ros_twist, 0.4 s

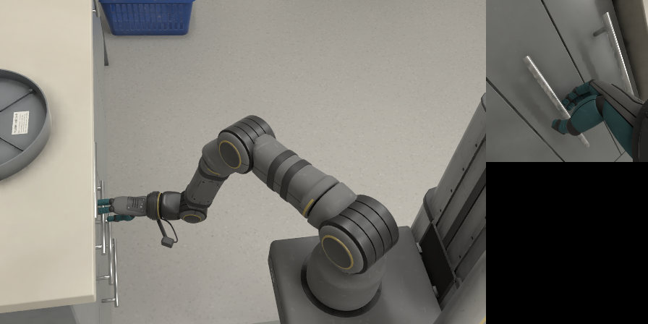R 509 -323 35, 68 -26 -69, 71 0 70, 30, tips 13 18 104, 17 60 105, 3 61 105. Camera 373 491 1252, -14 -60 -79, -99 15 5

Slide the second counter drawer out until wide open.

twist: {linear: {x: 0.003, y: -0.001, z: -0.002}, angular: {x: 0.00, y: 0.00, z: 0.00}}
gripper: {position: 0.022}
thumb: {thumb_x: 0.000, thumb_y: 0.013, thumb_z: 0.000}
index: {index_x: 0.000, index_y: -0.012, index_z: 0.000}
middle: {middle_x: 0.000, middle_y: -0.013, middle_z: 0.000}
